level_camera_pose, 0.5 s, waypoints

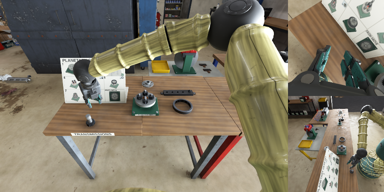R -270 451 502, -20 93 29, 82 -1 58, 42. Base. Camera 1449, 0 64 77, 100 0 0
R432613376480593529582499558042 B500500500

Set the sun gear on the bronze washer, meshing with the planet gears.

R420621369479594528579500561042
